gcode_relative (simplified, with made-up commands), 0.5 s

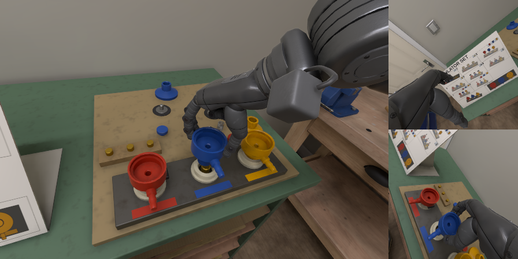R 388 -159 120, 1 0 -100, 84 54 1, 53, tips 15 14 125, 24 82 125, 6 82 125, -10 43 56, -22 41 51. L 328 401 333, 0 0 -100, -100 0 0, 96, tips 15 12 123, 21 -106 124, 4 -106 125, -13 -107 122, -28 -104 102. Base. Head -22 30. Camera 202 -33 346, 66 -32 -68, -36 -93 9

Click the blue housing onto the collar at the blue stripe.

T1 G91 G1 X-3.1 Y-0.7 Z-5.8 A0.0 B0.1 C0.1 S38.0
T2 G91 G1 X0.4 Y0.3 Z-0.2
